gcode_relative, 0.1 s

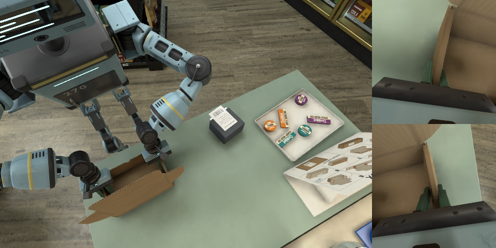R 523 -119 827, 42 1 -91, 0 -100 -2, 20. L 521 132 803, 41 0 -91, 0 -100 0, 9. Base. Camera 833 140 1703, -44 17 -88, 48 88 -7

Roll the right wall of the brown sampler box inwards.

T1 G91 G1 X0.0 Y0.0 Z0.0 A0.0 B0.0 C0.0 S8.1
T2 G91 G1 X0.0 Y0.0 Z0.0 A0.0 B0.0 C0.0 S8.4
